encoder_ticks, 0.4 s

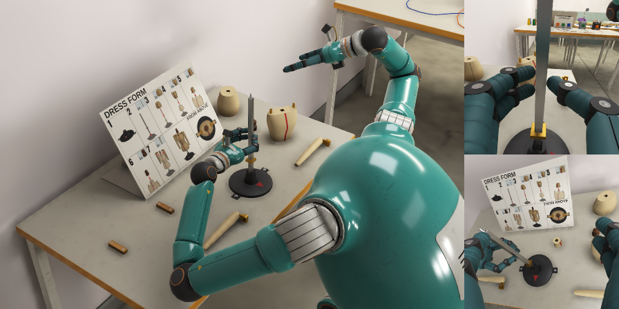R joints 41 88 57 143 -86 92 -25, 402 -284 1098, 85 23 -48, 11 -96 -26, 119, tips 0 -68 146, 12 67 147, -12 67 147. L joints 71 38 -35 112 -83 35 -126, 461 -123 912, 2 -100 -6, -100 -2 0, 13, tips 0 15 145, 12 -15 146, -12 -15 147. Torso joints 323. Base. Camera -293 1075 1915, 45 -66 -60, -83 -56 0
2515,3052,2699,3671,1066,3092,1762,119,0,-68,146,12,67,147,-12,67,147,2856,2479,1645,3328,1104,2449,613,13,0,15,145,12,-15,146,-12,-15,147,323,0,0,2048

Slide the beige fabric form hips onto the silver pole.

2450,2997,2534,3640,893,2988,1856,120,0,-69,145,12,68,146,-12,68,146,2830,2508,1678,3347,1144,2468,586,72,0,48,145,12,-47,147,-12,-46,147,323,0,0,2048
